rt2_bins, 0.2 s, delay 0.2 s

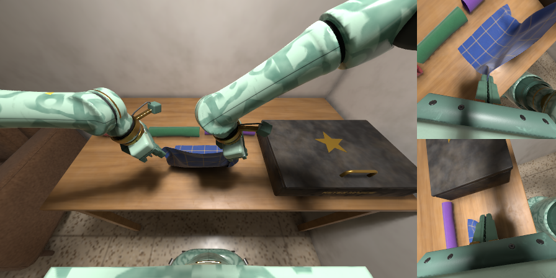R 421 -112 164, 15 -47 -87, -99 0 -17, 2. L 418 151 163, 19 -27 -94, -84 -54 -1, 2. Base. Head 0 50. Camera 168 0 529, 64 0 -77, 0 -100 0

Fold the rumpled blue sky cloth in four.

0 138 128 139 128 128 128 255 138 128 139 128 128 128 252 128 128 128 128 128
